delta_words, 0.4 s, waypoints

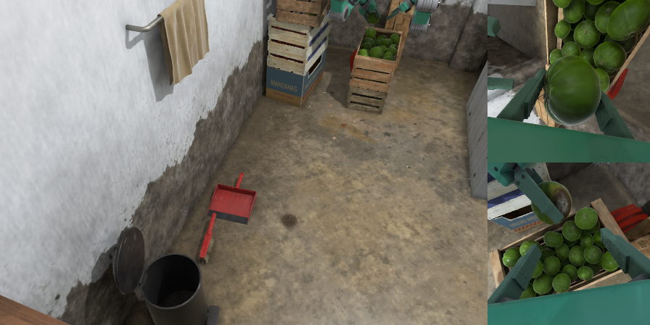R 1018 1145 2637, -54 75 38, 56 -1 83, 104. L 924 1196 2679, 62 78 4, -72 56 40, 72. Base. Camera 1758, -1 70 72, 100 1 0

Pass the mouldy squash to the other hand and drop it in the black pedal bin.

R right 22 up 9 near 27 tipaway 4 cw 24 tipright 5 L left 53 up 11 away 11 tipaway 18 cw 11 tipleft 14 close 9
